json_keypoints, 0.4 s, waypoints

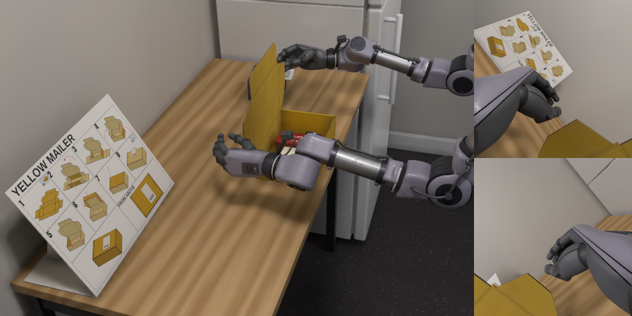R 680 -217 1031, 58 81 -7, 82 -57 11, 10, tips 15 34 125, 22 59 126, 5 60 126, -12 60 121, -31 61 109. L 695 212 1027, 67 -74 0, -74 -67 0, 10, tips 15 -34 125, 22 -59 126, 5 -59 125, -12 -60 122, -31 -61 110. Base. Camera 200 1329 1809, 32 -76 -57, -94 -35 -7
{"right": {"points": [610.9, -315.2, 1039.9, 667.8, -208.9, 1029.5, 692.2, -225.9, 1032.9], "thumb": [15.4, 34.5, 124.7], "index": [21.5, 59.1, 125.6], "middle": [5.0, 59.7, 125.7], "ring": [-11.9, 60.0, 121.4], "little": [-31.0, 61.1, 109.4]}, "left": {"points": [614.0, 300.7, 1026.2, 683.3, 201.6, 1026.5, 705.9, 222.0, 1026.5], "thumb": [15.0, -34.0, 124.7], "index": [21.5, -59.4, 125.9], "middle": [5.0, -59.5, 125.5], "ring": [-11.9, -59.9, 121.9], "little": [-30.9, -60.7, 109.7]}, "base": [0.0, 0.0, 0.000]}

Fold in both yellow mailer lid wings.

{"right": {"points": [615.9, -297.8, 1030.6, 684.6, -198.2, 1030.6, 707.1, -218.3, 1030.7], "thumb": [15.4, 34.2, 124.8], "index": [21.3, 59.3, 125.7], "middle": [5.0, 59.8, 125.9], "ring": [-12.3, 60.0, 121.5], "little": [-30.6, 61.1, 109.4]}, "left": {"points": [614.2, 301.1, 1026.1, 683.5, 201.9, 1026.4, 706.0, 222.3, 1026.4], "thumb": [15.0, -33.9, 124.9], "index": [21.7, -59.3, 125.9], "middle": [5.0, -60.2, 124.7], "ring": [-12.4, -59.9, 121.2], "little": [-30.8, -60.7, 109.7]}, "base": [0.0, 0.1, 0.000]}
